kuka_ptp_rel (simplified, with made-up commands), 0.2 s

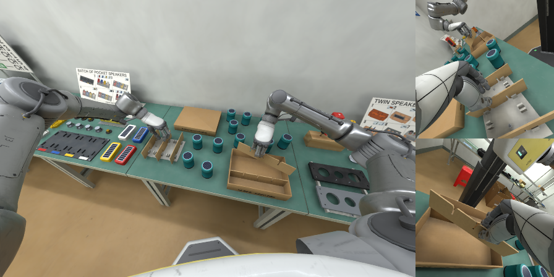R joints 40 61 -37 107 115 -102 -90, 480 -300 133, -7 5 -100, -79 61 8, 0, tips 17 44 134, 25 59 136, 7 58 135, -11 47 60. L joints 87 40 -133 57 4 63 54, 677 168 95, -3 -8 -100, 34 94 -8, 17, tips 16 -34 134, 25 -67 136, 7 -67 135, -11 -43 71. Torso joints 740. Base. Camera 136 -11 657, 66 -9 -74, -14 -99 0

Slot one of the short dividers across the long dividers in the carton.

R: PTP_REL {A1 2.27, A2 -0.86, A3 -4.63, A4 -0.72, A5 -0.96, A6 0.90, A7 -3.10}
L: PTP_REL {A1 -0.19, A2 -0.14, A3 0.02, A4 -0.37, A5 0.07, A6 0.34, A7 -0.33}
L: GRIP(17.5)
